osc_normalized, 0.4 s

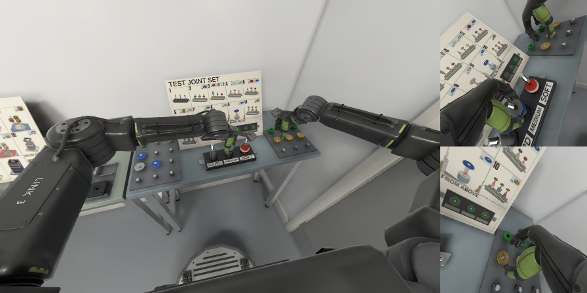R 543 -374 870, 0 -1 -100, 98 -18 0, 46, tips 15 16 124, 23 77 125, 6 78 125, -10 40 66, -21 39 60. L 497 -126 871, 0 0 -100, -86 52 0, 34, tips 15 -21 124, 24 -70 125, 6 -71 126, -10 -41 62, -21 -40 57. Base. Head -10 48. Camera 101 -16 1330, 66 -11 -75, -17 -98 0

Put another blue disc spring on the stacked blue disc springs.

[0.000, 0.000, 0.000, 0.000, 0.000, 0.000, 0.03, 0.000, 0.000, 0.000, 0.000, 0.000, 0.000, 0.000, 0.000, 0.000, 0.000, 0.000, 0.000, 0.000, 0.000, 0.000, -0.002, -0.002, -0.002, 0.000, 0.000, 0.000, 0.37, 0.000, 0.008, -0.004, -0.005, -0.007, 0.001, 0.000, 0.000, 0.000, 0.000, 0.000, 0.000, 0.000, 0.000, 0.000, 0.000, 0.000, 0.000, 0.000, 0.000]
